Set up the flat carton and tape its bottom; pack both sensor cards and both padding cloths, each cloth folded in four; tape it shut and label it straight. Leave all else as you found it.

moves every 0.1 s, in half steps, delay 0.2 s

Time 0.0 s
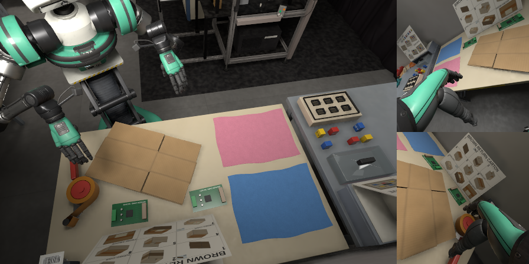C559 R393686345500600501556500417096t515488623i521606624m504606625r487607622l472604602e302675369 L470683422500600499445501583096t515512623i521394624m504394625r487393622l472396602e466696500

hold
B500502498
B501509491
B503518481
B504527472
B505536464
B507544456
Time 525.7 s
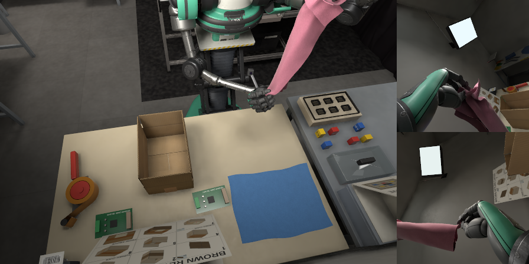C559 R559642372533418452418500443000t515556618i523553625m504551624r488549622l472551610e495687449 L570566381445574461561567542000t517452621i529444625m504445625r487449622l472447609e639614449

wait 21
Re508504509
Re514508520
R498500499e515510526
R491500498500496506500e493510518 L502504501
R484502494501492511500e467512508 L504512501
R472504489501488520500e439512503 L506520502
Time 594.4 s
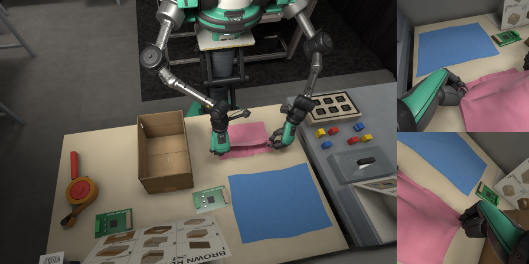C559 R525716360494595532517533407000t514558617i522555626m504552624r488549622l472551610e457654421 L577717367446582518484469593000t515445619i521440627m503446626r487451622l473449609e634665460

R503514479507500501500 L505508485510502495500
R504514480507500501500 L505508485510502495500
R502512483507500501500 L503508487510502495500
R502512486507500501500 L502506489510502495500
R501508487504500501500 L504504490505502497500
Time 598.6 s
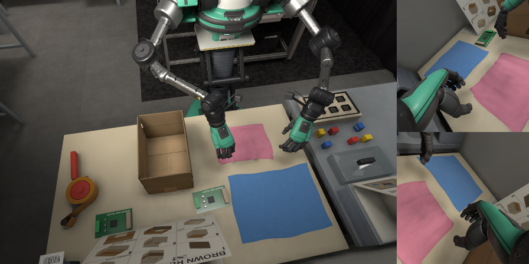C559 R525697353495599514551515415050t515514624i521580625m504580625r488580621l472582609e451648421 L586698360484597518528487595050t515485624i521421625m504421625r487420622l473418609e633654451

R489480531488482495500t500497500i500503500m500503500r500503500l500503500 L508486507484526491500t500503500i500497500m500497500r500497500l500497500
R490482533490482494500 L509488508485526490500l500499500
R490486533492484493500t500498500i500502500m500502500r500502500l500502500 L508490507485524490500t500503500i500498500m500498500r500498500l500498500
R489490531493486496500t500498500i500502500m500502500r500502500 L508494507488520492500i500498500m500498500r500498500
R493494526494488498500l500501500 L506496505491516495500
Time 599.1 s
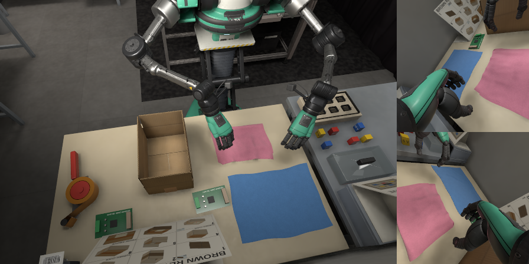C559 R523692360498600504564504424057t515511624i521583625m504583625r488584621l472586609e441647427 L589694361496600506549497587057t514489625i521417625m504417625r487416622l473414609e637653454

R496496520497492497500 L503498503493512496500t501501500
R498496509498496499500 L502498501
hold
hold
hold
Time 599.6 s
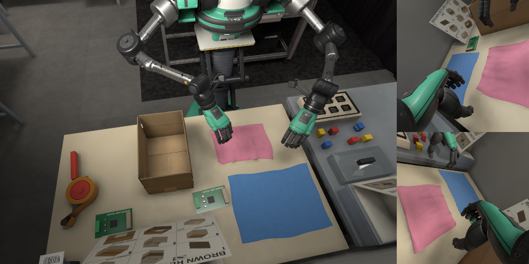C559 R521691365500600499570500429060t515509624i521584625m504584625r488585621l472587609e435647431 L590693361500600500558500581060t515491625i521416625m504415625r487415622l473413609e639653456

R500506500e500512500 L500506500e498512499
R500520500e506544502 L499522502e491542498
R500540503503500500500e510576504 L499542502503500500500e486572498
R500550500e510588504 L500550500e486582498
R498550499e509586502 L498550499e489582498
R501538498e508580499 L500538500e491576498
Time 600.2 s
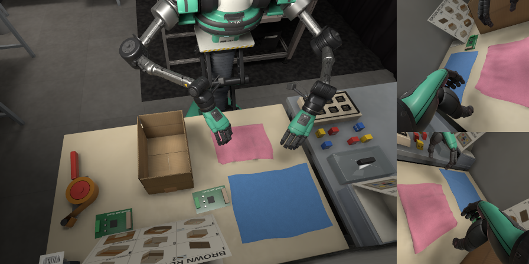C559 R521695365500600500570500429060t515509624i521584625m504585625r488585621l472587609e436655432 L590698361500600500558500581060t515491625i521416625m504415625r487415622l473413609e638660456

R502522501e510564501 L500520500e490558496
R499504502497500500500e509536502 L500502500498500499500e491530498
R499494502e505512504 Le494508500
hold
hold
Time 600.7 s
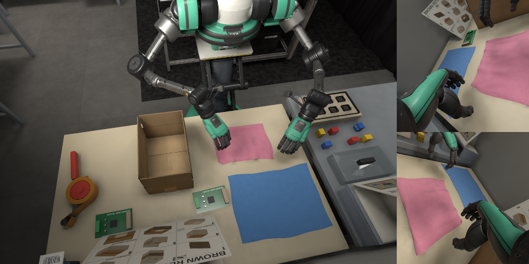C559 R521704364500600500570500429060t515509624i521584625m504585625r488585621l472587609e438673432 L590706361500600500558500582060t515491625i521416625m504415625r487415622l473413609e635677456

hold
R508502509502492501500 L489502498500506500500
R514502520500484500500 L477500496500514500500
R522502532500476500500 L464500495500520500500
R525504538500472500500 L456500493500524500500
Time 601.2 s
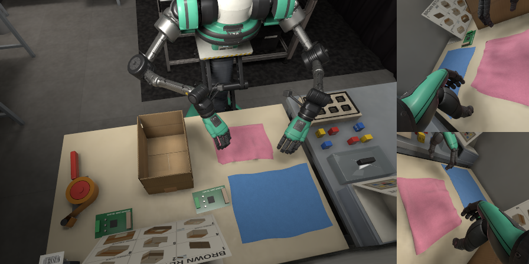C559 R522703365500600500571500430060t515509624i521584625m504585625r488585621l472587609e439673432 L590706361500600500559500581060t515491625i521416625m504415625r487415622l473413609e635677455

R527506539500470500500 L451502492500528500500
R528508538502468501500 L451502492500528500500
R528510535503468500500 L454504492500528500500
R528510532501468498500 L456504493502528501500
R527512526500468500500 L456506493502526501500
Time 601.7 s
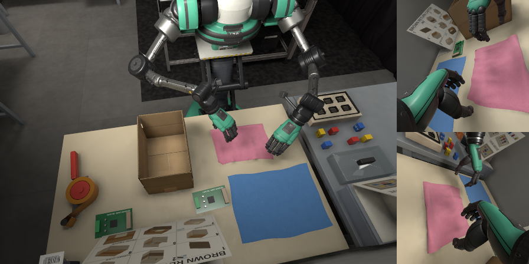C559 R528705374500600500586500450060t515509624i521584625m504585625r488585621l472587609e439674432 L579706359500600500575500566060t515491625i521416625m504415625r487415622l473413609e628676449

R527514524500468500500 L456504493499526502500
R530514521502468501500 L457506494499528502500
R528516516502468501500 L459508496500528500500
R529516512500470500500 L459510496500526500500
R529520509501470498500 L460510497500524500500
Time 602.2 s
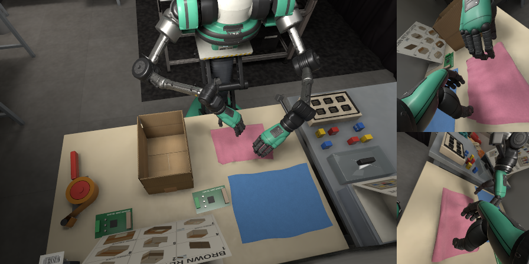C559 R536708381499600500597501477060t515509624i521584625m504585625r488585621l472587609e444676430 L567708358500600500589500545060t515491625i521416625m504415625r487415622l473413609e619674442

R529522506501470498500 L459518501500520500500
R527526505500472500500 L461526506500518500500
R524530505500476500500 L465530507500516500500
R520528504500480500500 L471528509500516500500
R516522503500484500500 L478522507499512502500
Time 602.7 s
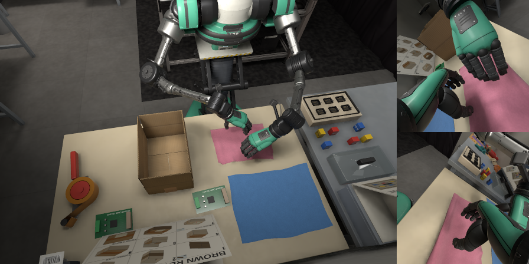C559 R543713383500600500600500504060t515509624i521584625m504585625r488585621l472587609e452678427 L556712358500600500597500526060t515491625i521416625m504415625r487415622l473413609e610673438

R511514502500488500500 L485516505500508500500
R506506502 L492508503
R502502501
hold
hold
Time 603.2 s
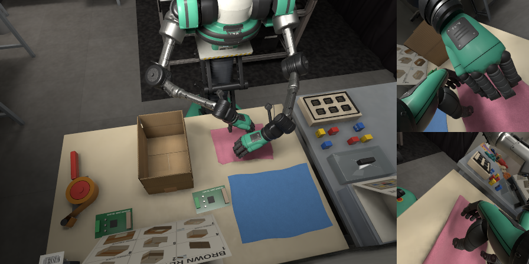C559 R547718384499600501599500517060t515509624i521584625m504585625r488585621l472587609e457679425 L551717359500600501599500517060t515491625i521416625m504415625r487415622l473413609e606673437

R500502500 L500504500
R500508500 L500508500
R500512500498498499500 L500512500
R499514502 L499514502497500500500
R499514502 L499516502
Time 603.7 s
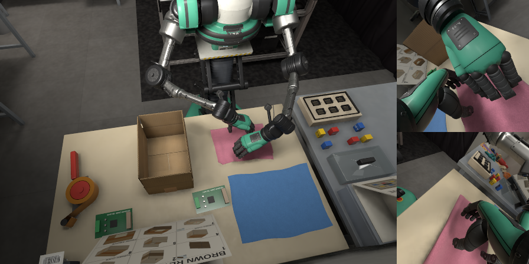C559 R547720384500600501599500517060t515509624i521584625m504585625r488585621l472587609e457680426 L551718359500600501599500517060t515491625i521416625m504415625r487415622l473413609e606674437

R500514500 L500514500
R500510500 L500510500
R500506500 L500506500
R499504502
hold
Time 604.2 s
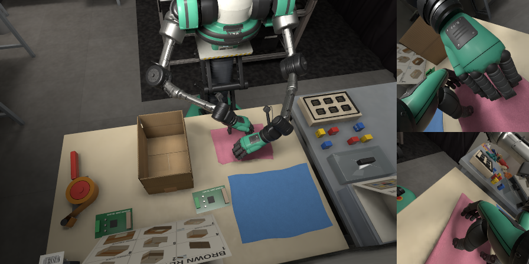C559 R547723384500600500598500517060t515509624i521584625m504585625r488585621l472587609e457681426 L551722359500600499599500517060t515491625i521416625m504415625r487415622l473413609e605675438

hold
R500498500
L500500500
R500504500 L500506500
R500510500 L499510502
R500512500 L499514502
R500512500 L500512500
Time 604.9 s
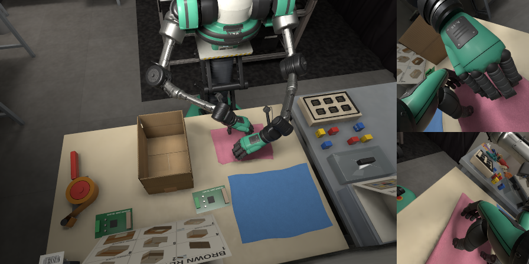C559 R547724384500600500598500517060t515509624i521584625m504585625r488585621l472587609e457681427 L551723359500600499599500517060t515491625i521416625m504415625r487415622l473413609e605675438

R500510500 L502512501
R500510500
Lm500499501
Rt501500500
R498508499i500501500m501501501 Li499499501m500498501
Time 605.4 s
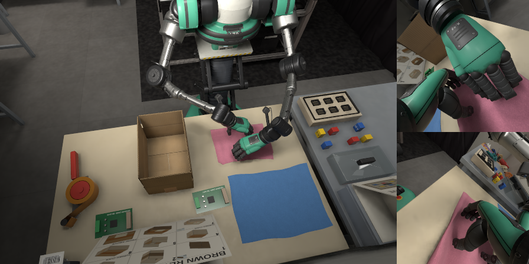C559 R547725384501600500598499517060t515508624i521584625m504584625r488585621l472587609e457682427 L551724359499600499599501517060t515491624i521416625m504416625r487415622l473413609e605676438

L502510501
R498506499i500502500
Rt500502501i500500501r500497500l500497500 Lt500498500i500501500m500501501r500502500l500502500
Rt500508500i500496500m500498500r500493500l500493500 L503508500t500491499i500504499m500502500r500506500l500506500
Rt501515499i500492500m500496500 Lt501480498i500509499m500505500
R500508500t501523497i500488499m500494499 Lt502474496i500513499m500508499r500505500l500504500
Rt502522496i500487498m500493499r500496500l500497500 L502508501t501483497i500511499m500508499r500506500l500505500
Rt501512498i500490499m500493500r500494500l500494500 Lt500494499m500507500r500508500l500508500
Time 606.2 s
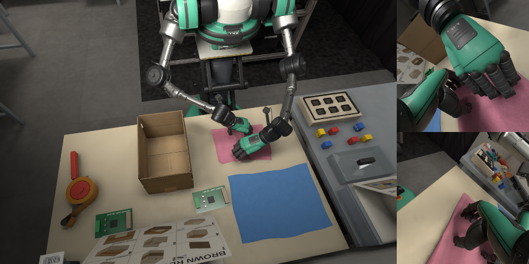C559 R547725384501600500598499517048t515517624i521580625m504581625r488579621l472580609e457682427 L551724359499600499599501517043t516478623i521421625m504419625r487420622l473419609e605676438

R497506500t500503500m500495500r500493500l500493500 L502508501t499502501i500504500m500505500r500508500l500508500
Rt499495502i500499501m500499501r500497500l500497500 Lt499506502i500500501m500502501r500503500l499503500
Rt499488503i500505501m500503501r500503500l500503500 L503508500t499512502i500496501m500497501r500496500l499496500
Rt499484502i500508501m500505501r500506500l500507500 Lt499515502i500493501m500494501r500492500l500492500
Rt499486502i500508501r500506500 Lt500513502i500492501
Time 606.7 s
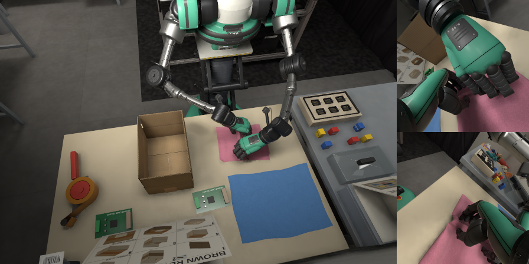C559 R547725384501600500598499517026t516530623i521570625m504574625r488572621l472574609e457682427 L551724359499600499599501517027t516470623i521429625m504427624r487429622l473427609e605676438

Rt500487501i500507501m500504501r500503500 Lt500510501i500492501m500495501
Rt500491500i500505500 Lt500507500m500496501
Rt500493500i500504500 Lt500506500i501495500
Rt501500500i500499500m500499500r500498500l501498500 Lt500499500i501500500m500501501r500502500l500502500
Rt501510500i500496500m500498500r500494500l501494500 Lt500490499i500504499m500501500r500506500l500506500
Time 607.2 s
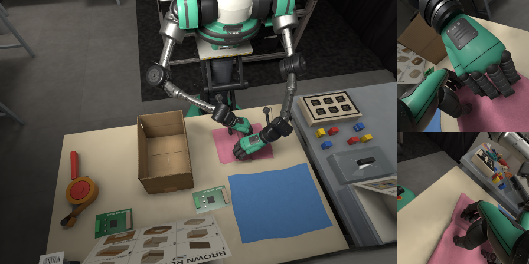C559 R547725384501600500598500517050t515514624i521578625m504578625r488578621l472581609e457682427 L551724359499600499599501517049t515486624i521422625m504422625r487421622l473420609e605676438

Rt502522497i500490499m500495499 Lt501480497i500510499m500504499
Rt502533492i500484497m500492498 Lt502472494i499514498m500506499
Rt502529491i500484497m500491498r500496500l500497500 Lt502474493i500515498m500508499r500503500l500503500
Rt501513496m500493499r500494500l500494500 Lt501486496i500510498m500506499r500505500l500505500
Rt500498502i500496500m500496501r500493500l500493500 Lt500499500i500505499m500505500r500507500l500506500
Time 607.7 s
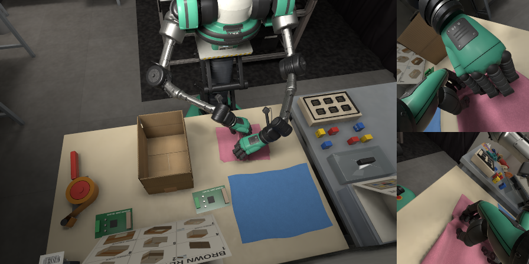C559 R547726384500600500598500517016t516538620i521567624m504572624r488573621l473575609e457682427 L551724359499600499599501517020t516464621i521432624m504427624r487427622l473425609e605676438

Rt499492504i500500501r500494500l500493500 Lt499506503i500501501r500507500l500506500
R498506499t499491504i500501501r500495500l500495500 L502508501t499508503i500499501m500501501l500505500
R498508499t499493503r500496500l500496500 Lt499508503m500500501r500503500
Rt500494502i500502501 Lt499507502i500498501m500500501r500502500l500502500
Rm500500501r500498500l500498500 Lt500506502i500497501m500499501
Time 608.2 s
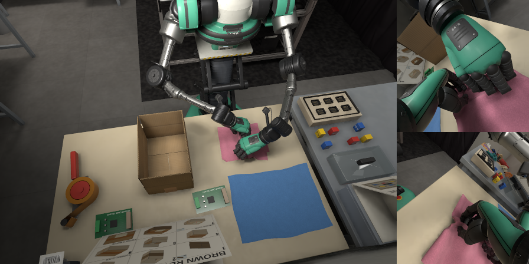C559 R547726384501600500598499517012t515537622i521562624m504566624r488564622l473565609e457682427 L551724359499600499599501517012t516462621i521438624m504433624r487436622l473434609e605676438

Rt500495501i500503501 L503510500t500505502
Rt500494501i500504501m500502501r500502500l500502500 Lt500506502i500496501m500498501r500498500l499498500
Rt500491502i500507502m500504501r500507500l500507500 Lt500510502i500493501m500496501r500494500l499494500
R497508500t500489502i500509501m500506501r500510500l500510500 Lt500512502i500492501m500495501r500491500l500492500
Rt500489502i500509501r500508500l500508500 Lt500512502i500492501m500495501l500493500
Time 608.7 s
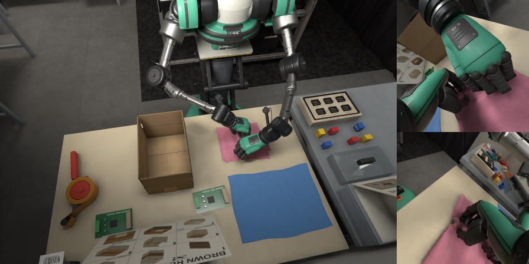C559 R547726384501600500598499517017t515532623i521563624m504566624r488563622l473564609e457682427 L551724359500600499599501517017t515466623i521436624m504433624r487436622l472434609e604676438

Rt500490501i501508501m500505501 Lt500511501i501493501m500495501
R498508499t500491501i501506501l500502500 L502510501t500509501i501494501
Rt500492501 Li501495501m500496501
Rt500499500i500500501m500499500r500498500l500498500 Lt500501501i500499501m500500501r500502500l500502500
Rt500509499i500496500r500495500l500494500 L503510500t501490499i500503500m500501500r500505500l500505500
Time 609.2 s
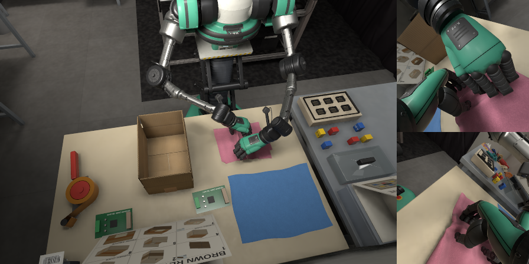C559 R547725384500600500598500517035t515522624i521572625m504572625r488572622l473574609e457682427 L551724359500600499599501517035t515479624i521429625m504429625r487428622l472426609e605676438

R498508499t501518496i499491498m500495499r500495500 Lt502478495i499509498m500505499
Rt502526493i499487497m500493498 Lt503469490i499515496m500508498r500504500l500504500
Rt502523492i499487496m500493498r500497500l500498500 L500508500t503475490i499514496m500508498r500503500l500503500
Rt502514495i500491498m500495499r500497500l500497500 L502506501t501487495i500509498m500506499r500504500l500504500
Rt501502500i500496499r500496500l500496500 L502506501t500500502i500504500m500502501r500504500l500504500
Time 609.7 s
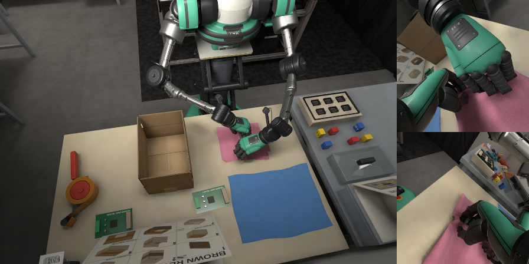C559 R547726384501600500598499517008t516541620i520563624m504566624r488567622l472568609e457682427 L551724359500600499599501517005t517456619i520438623m504434623r487433622l472431609e605676438

R499504502t500497503i500499501m500499501 Lt499505503i500502500l500504500
R499506502t500494503i500500501r500496500l500497500 L502508501t499507503i500501500r500504500l500504500
Rt500494503r500496500l500497500 L503510500t499508504i500500501m500500501l500503500
R497508500t500495502m500500501r500496500l500497500 Lt499508503i500499501m500499501l500502500
Rt499496502i501502501 Lt499508503i500498501
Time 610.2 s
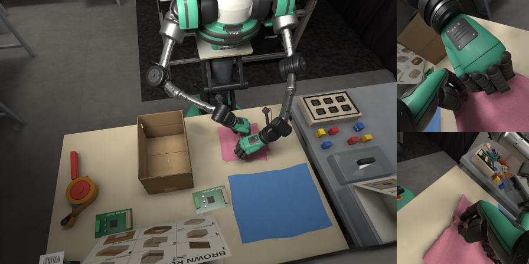C559 R547726384501600500598499517006t516541621i520560624m504563624r488562622l472563609e457682427 L551724359500600499599501517003t517457620i520440623m504438623r487439622l472437609e604676438

Rt500497501 Lr500501500l500501500
Rt500496501m500501501r500501500l500501500 Lt499507502i501497501m500498501r500499500l500499500
Rt500493501i500504501m500502501r500504500l500504500 Lt499510502i501496501m500497501r500496500l500496500
Rt499492501m500503501r500506500l500506500 Lt499512503i500495501m500496501r500494500l500494500
Rt499492501i500505501l500505500 Lt499512503
Rt500493501i500505501 L503510500t499511503i500495502m500496502
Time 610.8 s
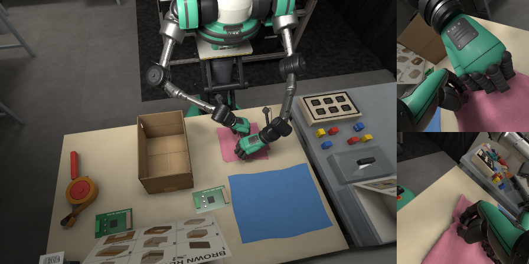C559 R547725384501600500598499517011t516536623i521561624m504563625r488561622l472562609e457682427 L551724359499600499599501517007t516461622i521439624m504438624r487439622l472437609e604676438

R498508499t500496501i500503501r500498500l500498500 Lt499508502i500498501m500500501r500501500l500501500
Rt501504500i500499500m500499500r500494499l500494500 L504510501t500499500i500501500r500505500l500505500
Rt501513497i500494499m500497499 Lt501490497i500505498m500502499
Rt502521493i500490497m500495498 Lt502486496i500507498m500503499
Rt502522492i500489497m500494498r500498500 Lt502485495i500507498m500504499
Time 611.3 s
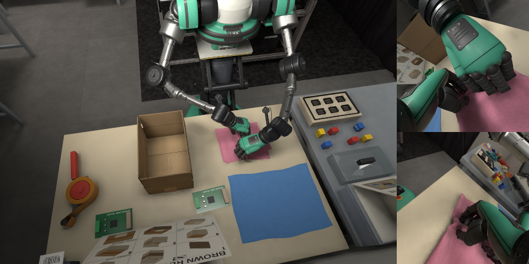C559 R547725384501600500598500517018t515531624i521563625m504564625r488563622l472565609e457682427 L551724359500600499599501517014t515466623i521437625m504437625r487437622l472435610e604676438

Rt503519491i500489496m500494498r500498500l500498500 Lt503479490i500511496m500506498r500501500l500501500
Rt503521490i499487495m500494498r500497500 Lt503478489i499513495m500507498r500502500l500502500
Rt504524487i499484494m500492497r500497500l500498500 Lt503476487i499515494m500507498
Rt504525486r500497500 Li499516494m500506498r500502500l500502500
Rt504527485i499482493m501491497r500497500l501498500 Lt504475486i500518494m500506498r500503500l500503500
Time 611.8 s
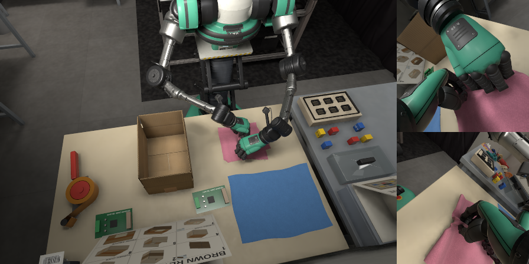C559 R547726384501600500598499517001t516543621i521558624m504559624r487560622l472560609e457682427 L551724359500600499599501517000t517454620i521442623m504442623r487440622l473438609e605676438

Rr500497499 L500510500i499518493
Rt504528484i499481492m500491496r500496499l500498500 Lt504475485i499519492m501507497r500503500l500502500
Rm500490496l500498500 Lt504475485i498520492l500502500
Ri500480492 L503510500
Rt505529484 Lm500508497
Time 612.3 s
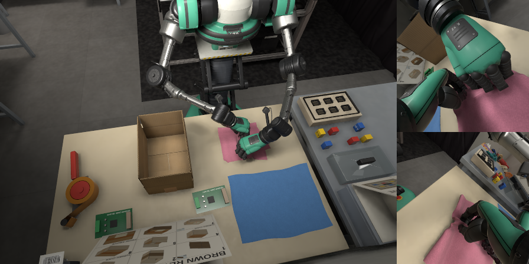C559 R547725384501600500598499517000t515544621i520558624m504558624r487557622l473557609e457682427 L551724359499600499599501517000t515452620i521441625m504444623r487444622l473442609e604676438

Rr500498500 Lt504475485r500501500l500501500
R499510502m500490496r500497500l500499500
R499510502t503530483m500489496 Li498521491
Ri494481492r501497499l500499500 Lt504474485l500501500
Rt503531483m501489495r501497499l500499500 Lm501508497
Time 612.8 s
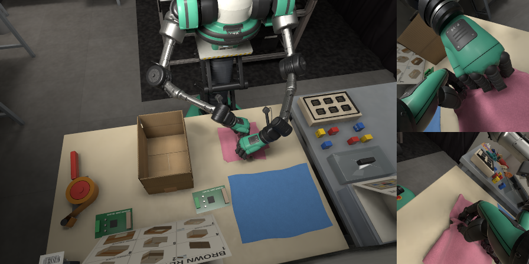C559 R547725384501600500599499517000t518543621i526557625m504558625r487556622l473556609e457682427 L551724359499600499599501517000t516452620i521441625m504444624r487446622l473444610e605676438

Rl500499500 Lr500501500
Rt503532482i494480491l500499500 Lm501509496
Rm501489495r500498499l500499500 Li502522491
Ll500501500
hold
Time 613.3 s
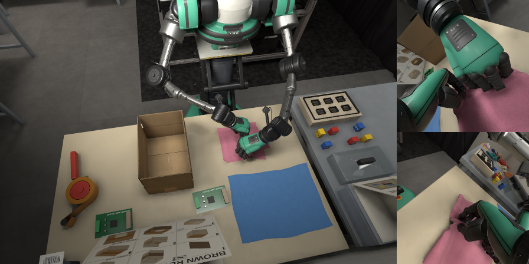C559 R547725384501600500598499517000t517543622i525557625m504557625r488554622l472554609e457682427 L551724359499600499599501517000t513451620i517441625m504443624r487447622l473445610e605676438

Ri497478490 Lt507474484i503523490
Rr500498500 Lr500501500
hold
Lm501510495
hold
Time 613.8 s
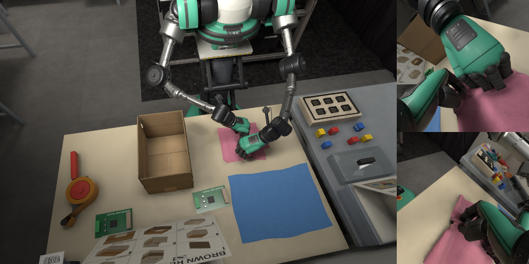C559 R547725384501600500598499517000t516544622i523557625m504557625r487553622l472554609e457682427 L550724359499600499599501517000t513451620i518441625m504443625r487447622l473446610e604676438

hold
hold
hold
hold
hold
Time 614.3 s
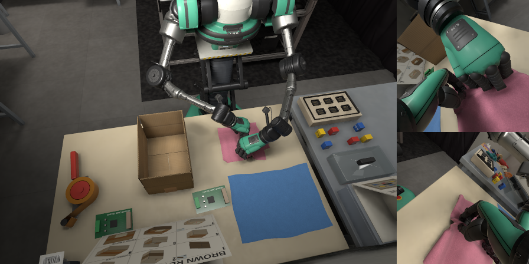C559 R547725384501600500598499517000t516544622i523557625m504557625r487553623l472554609e457682427 L551724359499600499599501517000t514451620i518441625m504443625r487448622l473446610e605676438

hold
hold
R497504500 L504506498
R497498500 L503498497
R496486499 L500488497
R494476500m501488495l500499500 L497478497
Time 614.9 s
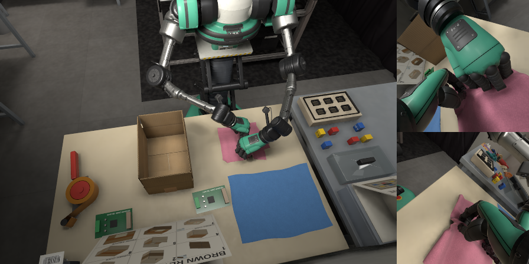C559 R547725384501600500598499517000t516544622i523558625m504557625r487553623l472554609e457682427 L551724359499600499599501517000t514452620i518441626m504443625r487448622l473446610e605676438

R493470502t504532482 L496470499501500498500
R493470502 L496470499
R494472500t504532481m501488494r501497499 L494472498
R494472500502500501500t504532481i496477490 L494474498
R493474499 L494472498
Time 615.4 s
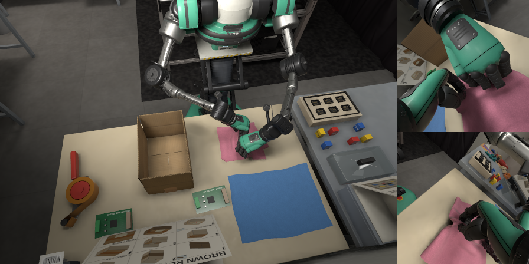C559 R545720384500600500598500517000t516544622i523558626m504557626r487553623l472553609e456680426 L550718359500600500599500517000t514452620i518441626m504443625r487448622l473446610e605674437

R493472499r500497499 L494472498
R490472499t503533481m500487494l500499500 L493472496
R489472501 L493472496
R490474499 L491472498
R490474499 L490474496
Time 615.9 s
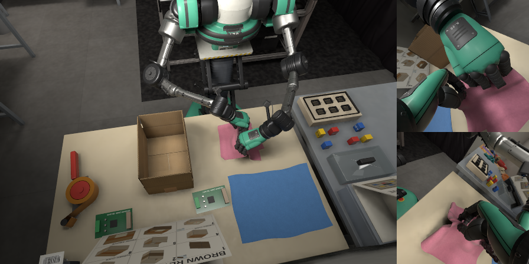C559 R543713383500600500598500517000t518544623i525557626m505557626r487553623l472552609e455678425 L548712359500600500599500517000t514452620i518441626m504443625r487448622l473446610e604672435

R489474501i494477489 L490474496
R487474499 L490474496
R487474499 L487472497
R487474499 L485472495
R487474499 L485474495
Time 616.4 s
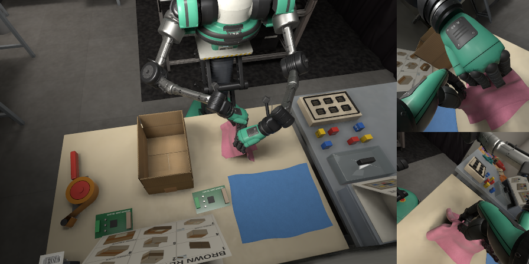C559 R541706383500600500598500517000t516544623i522558626m504557626r487553623l472552609e453675424 L545705358500600500599500517000t514452620i518441626m504443625r487448622l473446610e603669434

R486474498 L488476495
R486476498 L488476495
R487480499 L488480495
R492484501 L490484496
R494490500 L494488498
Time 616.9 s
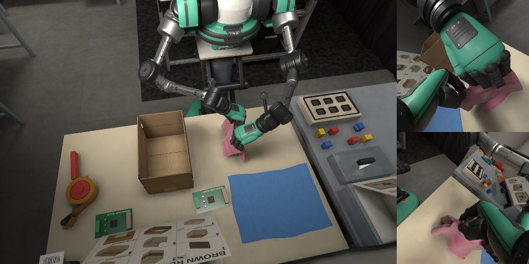C559 R537699382500600500598500517000t516544623i522558626m504557626r487552623l472552609e451673424 L542698357500600500599500517000t514452620i518441626m504443625r487448622l473446610e600666432

R497494500
R499498502
hold
hold
hold
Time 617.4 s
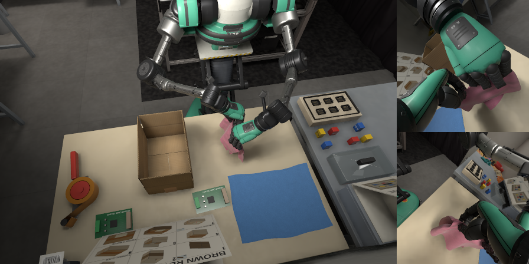C559 R536697382500600500598500517000t516544623i522558626m504557626r487552623l472552609e450672424 L540696357500600500599500517000t514452620i518441626m504443625r487448622l473446610e599664431

hold
hold
hold
R500496503504502501500 L502500501503498500500
R502492504507502501500 L502498504507498501500
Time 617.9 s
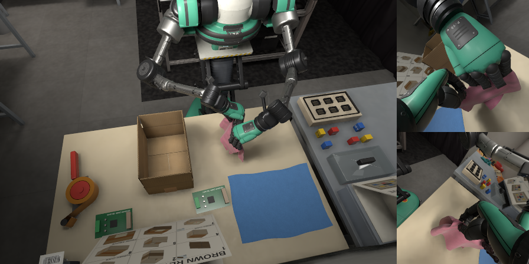C559 R535697382500600500598500517000t516544623i522558626m504557626r487552623l472552609e450672424 L540696357500600500599500517000t514452620i518441626m504443625r487448622l473446610e599664431

R502488507511500502500 L500498506511500502500
R502486507514500502500 L501498508516500503500
R502484507516500503500 L501498508517500504500
R502484507517500504500 L502498507517498502500
R502484507517500504500 L501498508517500502500
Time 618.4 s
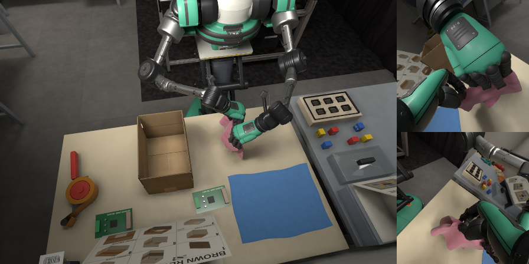C559 R536695383498600508599500517000t516544623i522558626m504557626r487552623l472552609e452671422 L540696359499600508599500517000t514452620i518441626m504443625r487448622l473446610e598663430

R502484507517500502500 L502498510516500503500e492480493
R502484507517500502500 L502500510517500504500e495478493
R502484507516500503500 L502498510517498504500e491478492
R502484507516502503500 L501500511519500503500e484480494
R502484507516502503500 L501496511516500503500e484480494
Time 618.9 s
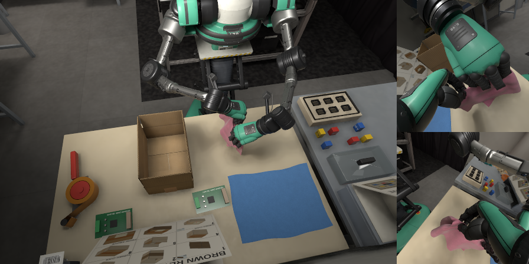C559 R536691385496597523599500517000t516544623i522558626m504557626r487552623l472552609e456670420 L540695362496597523599500517000t514452620i518441626m504443625r487448622l473446610e595658429

R502486507516500503500 L501500508516500503500e480478496
R502484507516500503500 L501498508516500503500
R500486506516500503500 L502500510516500503500
R500486506514500502500 L501498508514498502500
R500490506510500501500 L500498506510498501500
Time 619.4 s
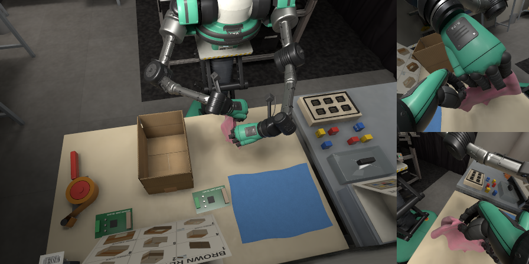C559 R536687387493593537599501516000t516544623i522558626m504557626r487552623l472552609e459668418 L540695365494593537599500517000t514451620i518440626m504443625r487448622l473446610e590653427

R500494506507500501500 L499498504506500500500
R500496503 L500500503503500500500
L502500501
hold
hold
